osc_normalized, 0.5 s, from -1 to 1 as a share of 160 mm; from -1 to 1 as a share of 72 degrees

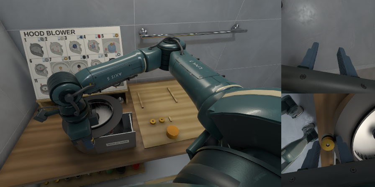R 371 -65 934, 0 1 -100, 95 -31 -1, 35. L -144 375 396, -42 -10 -90, -75 59 29, 41. Base. Head -40 40. Camera 95 -54 1314, 59 -49 -64, -64 -77 0

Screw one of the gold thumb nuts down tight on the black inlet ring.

[0.004, 0.002, 0.000, 0.000, 0.000, -0.629, 0.74, 0.000, 0.000, 0.000, 0.000, 0.000, 0.000, 0.25, 0.000, 0.000, 0.000, 0.000, 0.000]
